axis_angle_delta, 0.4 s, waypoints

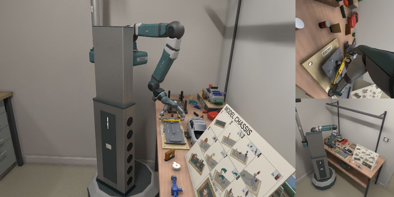R 14 -367 41, -50 -34 -80, 56 -83 0, 96, tips 17 -24 117, 21 113 120, 4 113 123. Base. Camera -995 -850 539, 79 52 -32, 56 -83 3

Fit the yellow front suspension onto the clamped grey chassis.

position: 0.2 0.0 0.0; rotation: 0.53 -0.27 0.80 0.3; thumb: -0.4 0.7 0.2; index: 0.0 -1.8 0.5; middle: 0.1 -1.3 0.3
base: 0.0 0.0 0.0
